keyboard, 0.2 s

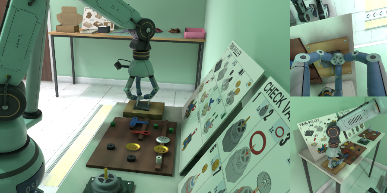R -7 354 956, 1 100 1, 76 -1 65, 30, tips 0 -26 132, 20 11 132, -18 10 132. Base. Camera 397, 1 34 94, 100 -3 0

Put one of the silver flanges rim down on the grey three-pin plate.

> a2 f2 x15
